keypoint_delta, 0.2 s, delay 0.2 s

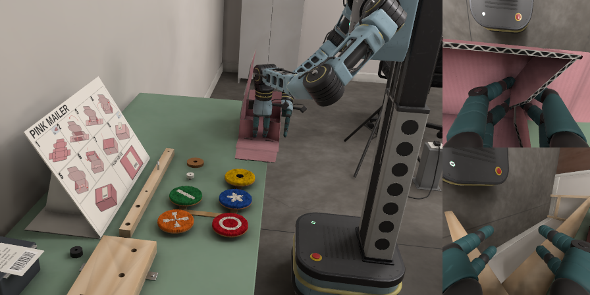R 279 754 1733, -17 71 -68, -11 -70 -71, 67, tips 19 -42 126, 19 41 126, -19 41 126, -19 -41 126. L 162 655 1477, -1 100 1, -7 0 -100, 0, tips 16 5 130, 19 -9 130, -19 -6 130, -19 9 131. Base. Camera 1432, 2 44 90, 100 -3 0

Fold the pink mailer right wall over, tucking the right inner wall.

R492458501498495492499499500t500500500m500500500r500500500 L502512499500500500500500500t502490495i500517492m500513494r500484493 B500500500
